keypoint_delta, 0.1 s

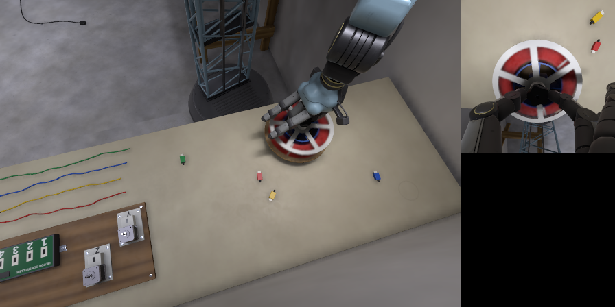R 245 596 343, -1 100 0, -96 -1 -29, 39, tips 0 -33 176, 30 124 157, 0 30 178, -30 124 157. Base. Camera 726, 2 94 35, 100 -2 0

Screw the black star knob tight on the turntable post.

R500500500484500494517500506t500516495i500492506m500480493r500491507 B500500500
